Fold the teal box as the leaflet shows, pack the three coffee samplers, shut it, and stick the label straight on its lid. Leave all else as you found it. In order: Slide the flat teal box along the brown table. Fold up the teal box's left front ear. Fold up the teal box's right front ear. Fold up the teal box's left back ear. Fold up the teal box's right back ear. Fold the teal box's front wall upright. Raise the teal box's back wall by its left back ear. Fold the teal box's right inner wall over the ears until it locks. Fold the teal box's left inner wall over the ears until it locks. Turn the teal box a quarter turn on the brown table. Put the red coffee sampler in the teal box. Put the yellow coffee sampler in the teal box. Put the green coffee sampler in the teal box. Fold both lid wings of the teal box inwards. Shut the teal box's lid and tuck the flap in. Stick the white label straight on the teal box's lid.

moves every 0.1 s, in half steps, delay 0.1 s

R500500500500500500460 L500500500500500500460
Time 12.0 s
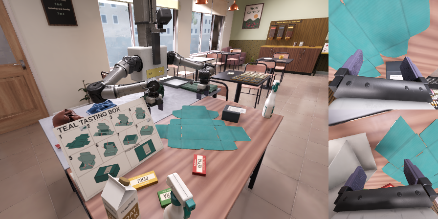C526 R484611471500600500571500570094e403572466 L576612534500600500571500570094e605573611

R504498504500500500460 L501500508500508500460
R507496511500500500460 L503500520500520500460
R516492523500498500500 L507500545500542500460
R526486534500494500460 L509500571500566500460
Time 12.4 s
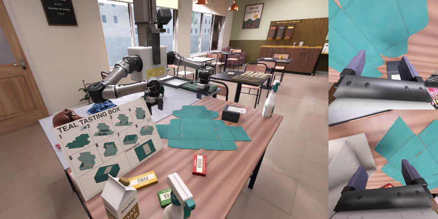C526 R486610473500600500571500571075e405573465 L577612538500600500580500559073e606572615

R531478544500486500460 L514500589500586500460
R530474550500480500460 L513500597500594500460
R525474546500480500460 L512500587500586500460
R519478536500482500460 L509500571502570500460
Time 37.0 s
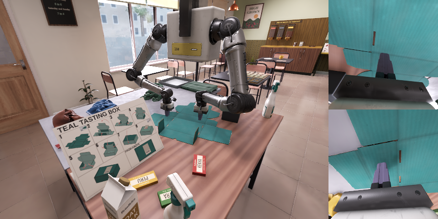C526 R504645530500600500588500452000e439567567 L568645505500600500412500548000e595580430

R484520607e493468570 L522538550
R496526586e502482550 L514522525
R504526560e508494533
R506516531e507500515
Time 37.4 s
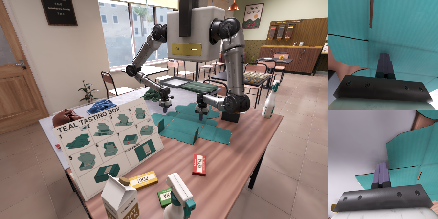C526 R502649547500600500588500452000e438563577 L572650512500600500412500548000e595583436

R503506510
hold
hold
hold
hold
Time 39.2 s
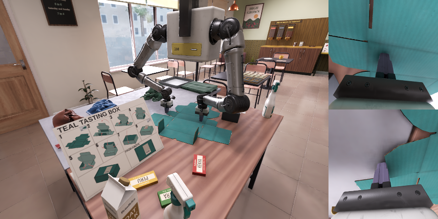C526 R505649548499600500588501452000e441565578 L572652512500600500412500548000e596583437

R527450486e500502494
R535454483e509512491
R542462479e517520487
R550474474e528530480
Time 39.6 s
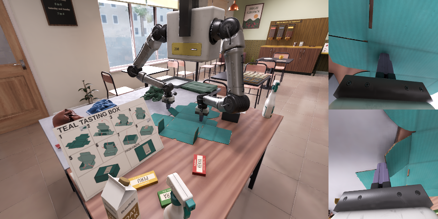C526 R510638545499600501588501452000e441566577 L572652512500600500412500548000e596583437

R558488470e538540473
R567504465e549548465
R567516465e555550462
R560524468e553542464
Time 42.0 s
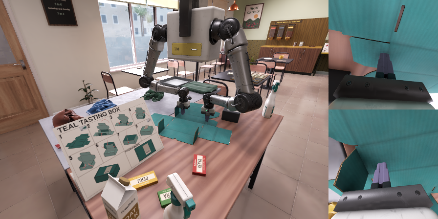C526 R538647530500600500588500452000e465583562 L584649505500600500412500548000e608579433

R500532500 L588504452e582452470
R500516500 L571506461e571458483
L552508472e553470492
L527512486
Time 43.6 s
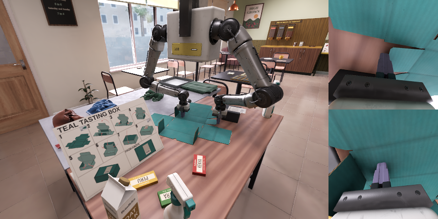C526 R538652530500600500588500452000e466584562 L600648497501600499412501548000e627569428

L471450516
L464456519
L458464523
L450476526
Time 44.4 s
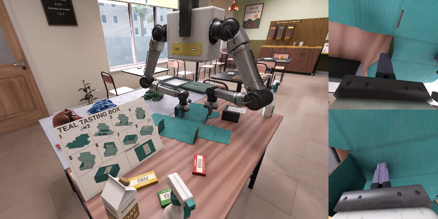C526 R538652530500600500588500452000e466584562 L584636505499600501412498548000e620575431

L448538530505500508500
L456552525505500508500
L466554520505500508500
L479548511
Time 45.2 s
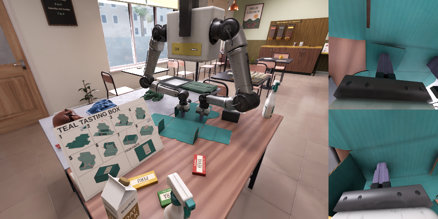C526 R538652530500600500588500452000e466584562 L571651512491599505413490548000e610582439

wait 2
L502492498
L504472496498498498500
L506438494498498496500
L505412492496498496540e507492484
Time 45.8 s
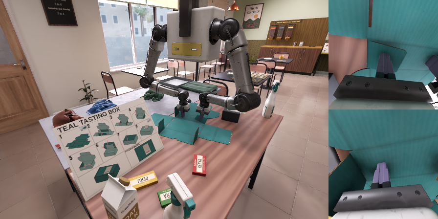C526 R538652530500600500588500452000e466584562 L572645512492600504412491547000e611581438

L496410476496488494540e508488478
L485424457498476494540
L469454430498458494540
R498506500 L455478408498442494540
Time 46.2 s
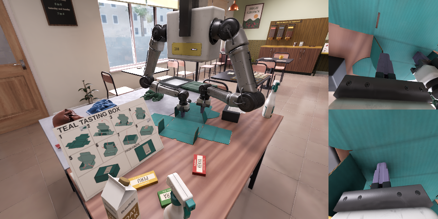C526 R538652530500600500588500452000e466584562 L570630506495600503407494537003e612579435

R497498492498500502500 L444496394500434494540
R493486479496500502500 L442502389500430496540
R489474453490500505500 L438504387498430496540
R487468431481500511500e500504470 L438506389498432496500
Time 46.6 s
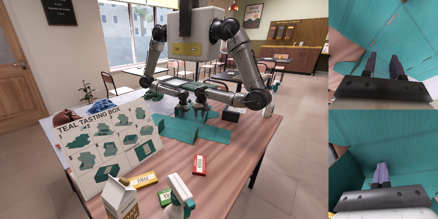C526 R537650528499600498588500452000e466584561 L559629485498600501400498491039e617574427

R489474407471500516500e509510455 L433512395498436498500
R490484391464500519500e518512447 L431520401498438500500
R488494387460500521500e522510447 L422528408500444500500
R486500395460500521500e522508451 L418536412500448500500
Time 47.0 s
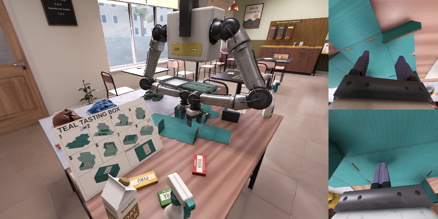C526 R535646508488597477588500452000e467586553 L546632464500600500414500448065e615571422

R484506419466500520500e517506463 L414540416500450500500
R486510443473500516500e512504475 L416542420500452500500
R492508471 L421544426498456500500
R495504490494500504500 L433548435498462500500
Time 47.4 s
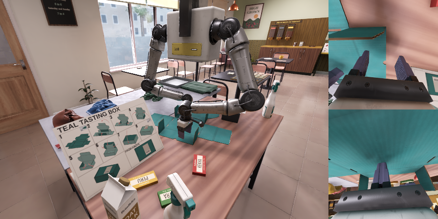C526 R532647493476587457588500452000e471587545 L528641446500600501438501422065e605574422

L453550456500472502500
R502500502 L474544474500484502500
L491528489
hold
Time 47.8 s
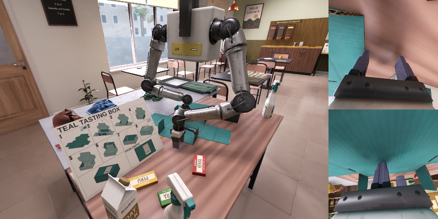C526 R532647492476586456588500452000e471587545 L520650438500600500452500412065e597577425

hold
hold
hold
hold
R498510498 L500508500
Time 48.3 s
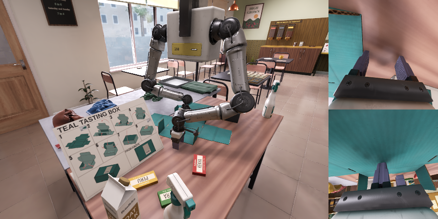C526 R532647492476586456588500452000e471587545 L520650438500600500452500412065e596577425

R498520494 L500516498
R498522496 L500516502
R500516498 L504510506
L507506513
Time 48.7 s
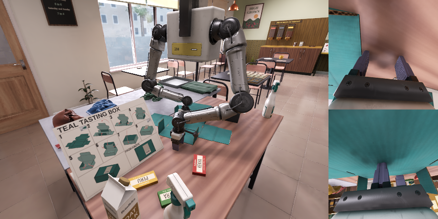C526 R532650491476586456588500452000e472587545 L520653438500600500452500412065e595578426

R500512500 L509502513
L509502511
L508500507
L506490506502500498500
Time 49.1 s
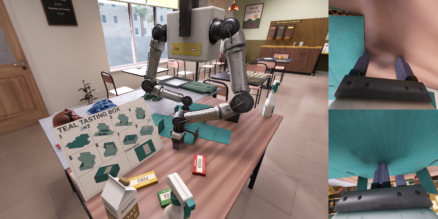C526 R532650491476586456588500452000e472587545 L520653439500600500452500412065e596578426

L507478509504500496500
L509464511510500495500
L511458517517500491500
L514454525519500489500
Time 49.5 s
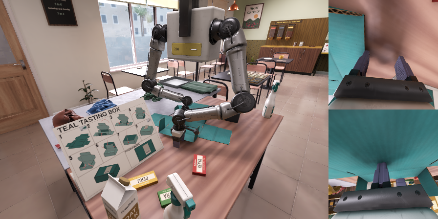C526 R532650492476587456588500453000e472587545 L521648440502600504452504412064e597577425

L518452531519500489500e505490484
L521454540515500491500
L525458546510500495500
L528462550
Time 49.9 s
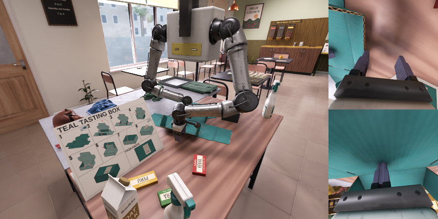C526 R532650492476587456588500453000e472587545 L524637446508599514453516413064e599575422

L528466552
L525470544
L518472533
L513480521
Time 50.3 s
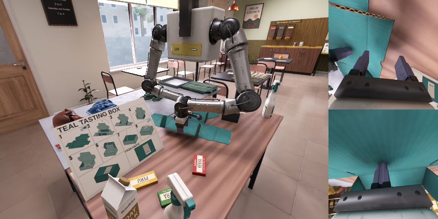C526 R532650492476587456588500452000e472587545 L528632454508599515453517413065e602575423

L509492515
hold
L502500502
hold
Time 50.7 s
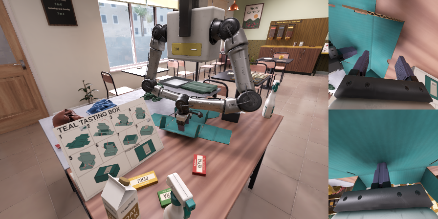C526 R532650492476587456588500452000e472587545 L530630457508599515453517413065e604576424

hold
L499532490
L497564484
L503570492
L506552506
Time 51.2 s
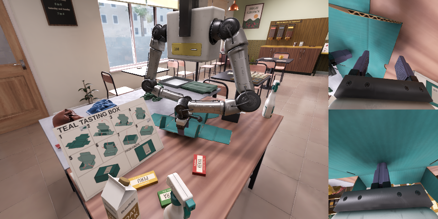C526 R532650492476587456588500452000e472587545 L529638455508598515453517413065e603576425

L511530519
L516508525500500500474
L521474536
L527450544498500500460
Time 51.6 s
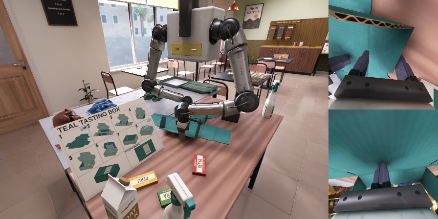C526 R532650492476587456588500452000e472587545 L531643459508599515453517413066e604578428

L530462552496500502460
L529488548492500503460
L520508534487500507465
L513512519485500509500
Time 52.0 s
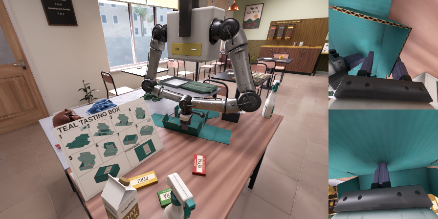C526 R532650492476587456588500452000e472587545 L536637467505600509453510412036e609579432

L505510508487500507500
L504506504490500505500
L502504502494500504500
hold
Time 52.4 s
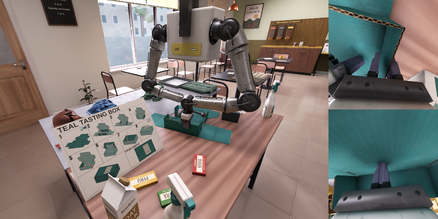C526 R532650492476587456588500452000e472587545 L537638468500600501452501412020e610579433

hold
L504502502500500500480
hold
hold
L502500500
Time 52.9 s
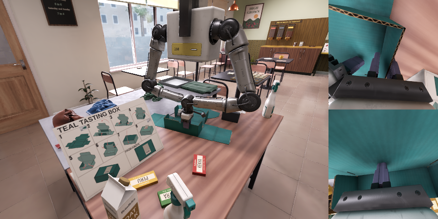C526 R532650492476587456588500452000e472587545 L537638469500600501452501412019e610579433

hold
hold
hold
hold
R500498502502500498500
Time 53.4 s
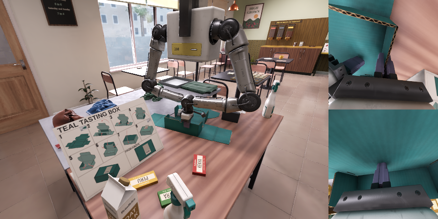C526 R532650492476587456588500452000e472587545 L537638469500600501452501412003e610579433

R505482508504500496540
R514452525508500495500e491496507
R525428542513500493500e495496514
R534420563515500493500e500498526
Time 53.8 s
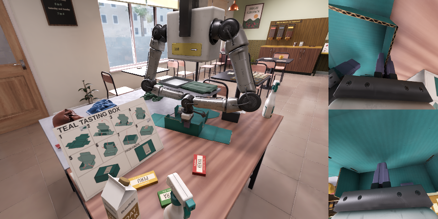C526 R534643495479589460588500453001e471587546 L537638469500600501453501412003e610579433

R534426579515500493500e507502539
R523442594e502500552
R507460603e491494564
R488478615494502504500e477484574
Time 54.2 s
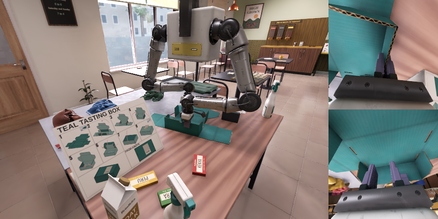C526 R539630511482593467588500453037e471587553 L537638468500600502453501412003e610579433

R473490620489502507500e468476580
R467496620487500507500e469468598
R468498612487500507500e474462604 L500502500
R475498596490500505500e481462591
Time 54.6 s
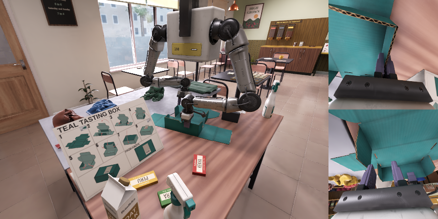C526 R534627535479589460588500452040e466582569 L537638469500600502452502412003e610579433

R481500571492500505500e490464576
R489500537e497478548
Re501490520
R500500498
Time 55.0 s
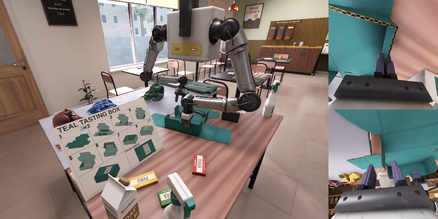C526 R531627547476587456588500452040e463575585 L537638469500600502452501412003e610579433

hold
hold
hold
R498506498496500502500
R496512496492498505480
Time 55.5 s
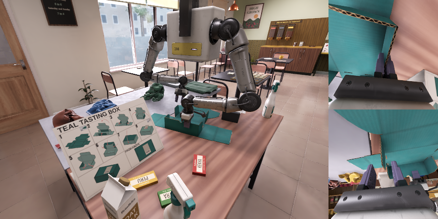C526 R531627547476587456588500452040e463575585 L537638469500600502452501412003e610579433

R493524491485498509500
R491532487479500511500
R491538485475500512500
R493540485477500512500
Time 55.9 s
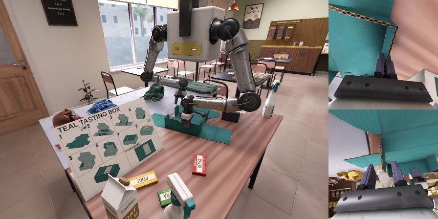C526 R529632545471579446588500452037e464576585 L537638469500600502452501412003e610579433

R495534488481500511500
R497526490485500507477
R498514494e505508488
hold
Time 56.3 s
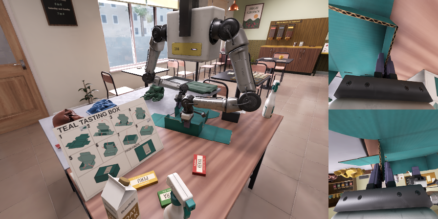C526 R529639543466569436588499453004e468579582 L537638469500600502453501412003e610579433

hold
R498500500
R498496496506500498500
R497492492515500493500
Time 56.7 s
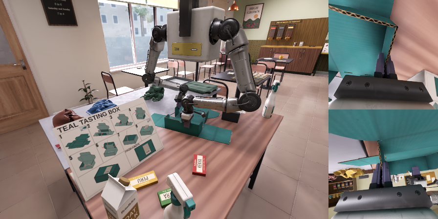C526 R528639542466570436588499453002e468579582 L537638469500600501453501412003e610579433

R493484483527500486500
R488480477536500481500
R484478471544500477500e455490481
R481478464548500473500e454492469
